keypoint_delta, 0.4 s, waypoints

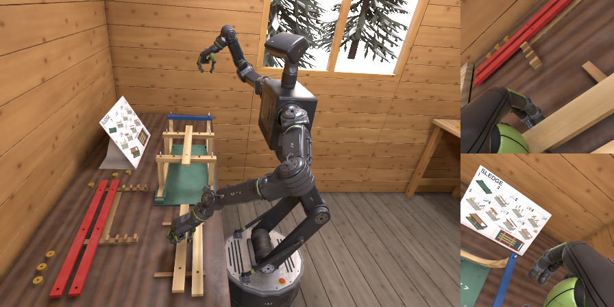R -104 353 1567, 0 100 0, -100 0 8, 34, tips 15 22 125, 24 71 126, 6 72 126, -10 40 66, -22 39 60. L -120 788 748, 0 100 -1, 99 1 10, 32, tips 15 -24 125, 24 -70 126, 6 -71 125, -9 -41 58, -21 -40 53. Base. Camera 831, 4 48 87, 100 -7 0

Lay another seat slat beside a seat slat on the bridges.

R500500500506499500497500501t500500500i500500500m500500500r500500500l500500499 L500416499485500501514500505t501489498i499507498m500505499r499499499l500499498 B500500500
